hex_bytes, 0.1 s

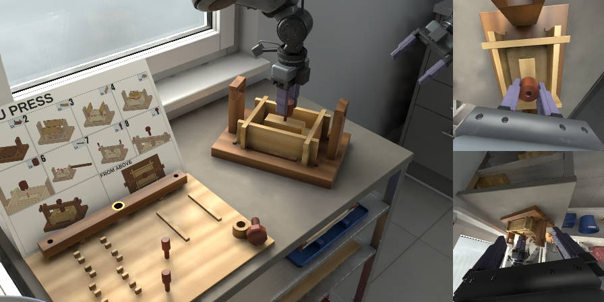R 491 557 1122, -71 66 -22, 52 29 -80, 94. L 161 617 1017, 0 100 0, 63 0 78, 35. Base. Camera 756, 1 60 80, 100 -2 0

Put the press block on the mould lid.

8008008008008008000008057FD81A800800800FFF800800800
